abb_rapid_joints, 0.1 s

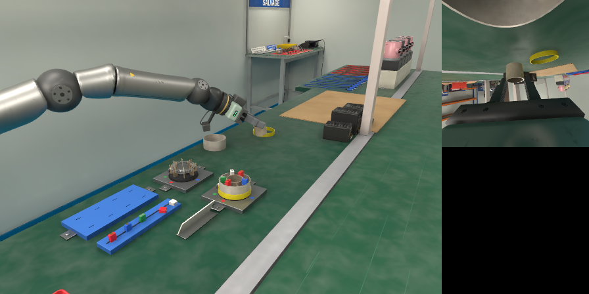R joints 23 68 1 36 -42 23 -131, 853 -409 71, 66 -56 -51, 66 75 2, 37. Torso joints 331. Base. Camera -23 -879 386, 76 53 -37, 57 -82 -1
MoveAbsJ [23.3,67.5,0.6,35.9,-41.5,23.4,-130.9], vmax, fine, tool0;
g_MoveTo 37.3;
Set_torso [330.7];
Set_base [0.0,0.0,0.0];

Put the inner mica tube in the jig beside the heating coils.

MoveAbsJ [20.5,70.5,-4.4,33.6,-44.6,14.8,-126.0], vmax, fine, tool0;
g_MoveTo 35.4;
Set_base [-0.1,0.0,0.0];
